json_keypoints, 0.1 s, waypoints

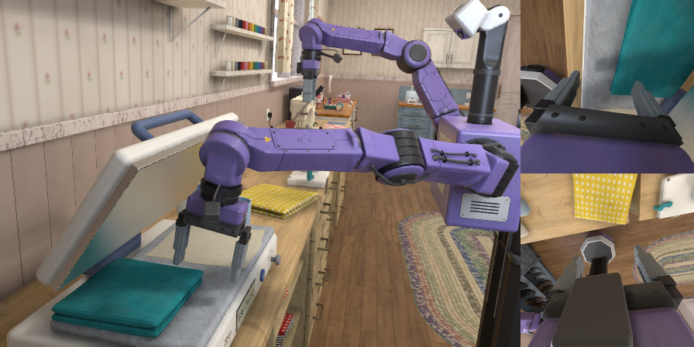R 540 -229 390, 0 0 -100, 0 -100 0, 94. L 587 635 158, 16 0 -99, 99 0 16, 94. Camera 336 1329 505, 22 -95 -24, -97 -24 4
{"right": {"points": [540.4, -228.6, 509.8, 540.4, -171.5, 389.8, 540.5, -285.5, 389.7]}, "left": {"points": [567.9, 634.6, 276.5, 643.2, 635.0, 167.1, 530.6, 635.0, 149.0]}}

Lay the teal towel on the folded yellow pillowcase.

{"right": {"points": [540.4, -228.7, 509.8, 540.4, -171.6, 389.8, 540.5, -285.6, 389.7]}, "left": {"points": [584.4, 629.8, 258.7, 659.2, 662.4, 153.8, 546.6, 662.9, 135.7]}}
